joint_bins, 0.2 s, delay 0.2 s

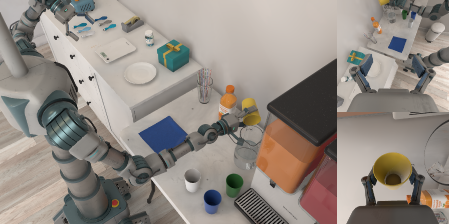R joints 24 13 1 74 -19 -9 -58, 716 -376 294, 99 -16 1, 1 4 -100, 70. L joints 16 67 30 143 -66 84 -13, 300 239 558, 41 -66 -63, -91 -38 -19, 96. Torso joints 483. Base. Camera -34 -918 1318, 35 56 -75, 82 -57 -5

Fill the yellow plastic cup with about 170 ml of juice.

122 140 114 151 131 99 115 157 128 128 128 128 128 128 128 255 128 128 128 128
